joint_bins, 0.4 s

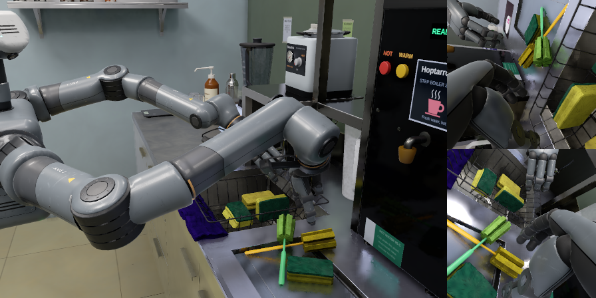R joints 41 82 -18 80 109 -80 -59, 596 -470 132, 18 -9 -98, 47 88 0, 63, tips 17 7 124, 27 86 125, 6 87 125, -13 40 66. L joints 104 21 -92 71 100 -25 -40, 674 -224 116, 62 -15 -77, 19 98 -4, 55, tips 16 -11 123, 27 -83 125, 6 -83 124, -16 -83 121. Torso joints 391. Camera 89 -1052 519, 44 84 -32, 88 -47 0

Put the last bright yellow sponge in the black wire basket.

129 127 127 127 128 127 127 168 128 128 128 128 128 128 128 128 128 128 128 128 150 172 116 190 112 134 168 147 128 128 128 128 128 128 128 128 128 128 128 128 128
